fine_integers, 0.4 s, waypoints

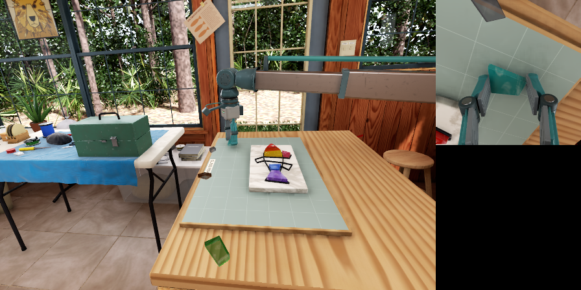R 881 -391 42, 0 0 -100, 27 -96 0, 44. Base. Camera 944 466 346, -1 -93 -36, -100 3 -6
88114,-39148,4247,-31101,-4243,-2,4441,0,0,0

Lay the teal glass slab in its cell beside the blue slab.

86059,-35155,7764,-31378,983,-15,3679,-5,-28,2
